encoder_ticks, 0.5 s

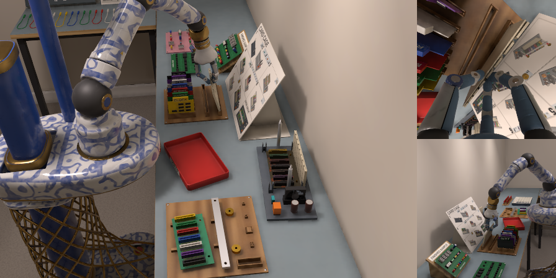R joints -58 48 -7 82 -8 46 58, 436 423 104, 20 -5 -98, 98 1 20, 4, tips 0 -12 147, 6 6 144, -6 6 145. Torso joints 576. Base. Camera 320 -1063 1003, 5 78 -63, 100 -9 -3
1390,2592,1966,2985,1960,2571,2706,4,0,-12,147,6,6,144,-6,6,145,576,0,0,2048

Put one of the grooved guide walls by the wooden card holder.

1468,2648,2018,2861,2014,2690,2629,0,0,-2,141,-1,0,140,-1,0,140,576,0,0,2048
